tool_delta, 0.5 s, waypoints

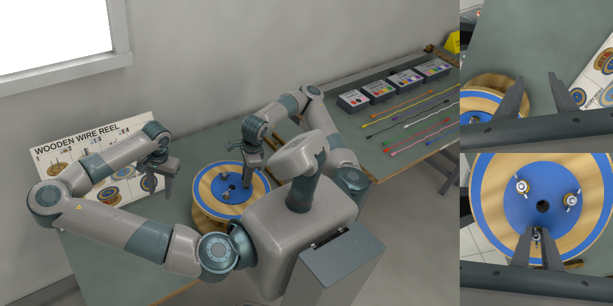R 144 1082 976, 0 100 0, -20 0 98, 18. L -154 1046 872, 0 100 0, -95 0 31, 48. Base. Camera 2115, 5 69 72, 100 -8 0

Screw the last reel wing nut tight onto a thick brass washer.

R500500506500500500490 L500500500 B500500500
